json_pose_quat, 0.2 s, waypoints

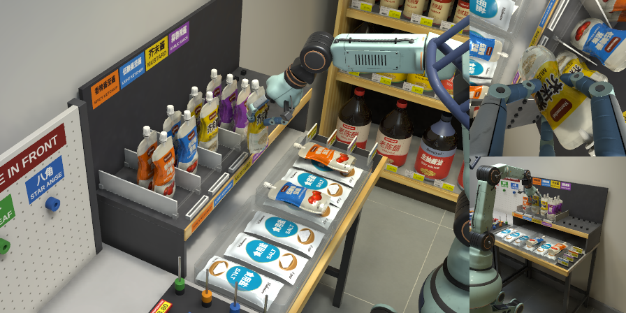R 535 38 338, 51 -1 -86, 86 -1 51, 37, tips 0 -19 145, 27 13 147, -28 14 146. Base. Camera 9 1290 1214, 34 -72 -60, -89 -46 4
{"arm": {"position": [0.535, 0.038, 0.338], "rotation": [0.189, 0.685, 0.679, 0.183], "gripper": 0.037, "thumb": [0.000, -0.019, 0.145], "index": [0.027, 0.013, 0.147], "middle": [-0.028, 0.014, 0.146]}, "base": [0.000, 0.000, 0.000]}

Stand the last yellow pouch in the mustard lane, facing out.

{"arm": {"position": [0.576, 0.045, 0.341], "rotation": [0.216, 0.677, 0.671, 0.209], "gripper": 0.023, "thumb": [0.000, -0.018, 0.144], "index": [0.020, 0.012, 0.145], "middle": [-0.021, 0.013, 0.145]}}
